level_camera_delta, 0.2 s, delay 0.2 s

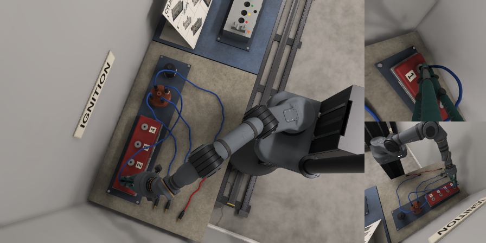R -280 1318 -30, -71 70 6, -71 -71 1, 12. Base. Camera 2286, -2 98 18, 100 2 0

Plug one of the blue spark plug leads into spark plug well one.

R501496498500500501518 B500500500
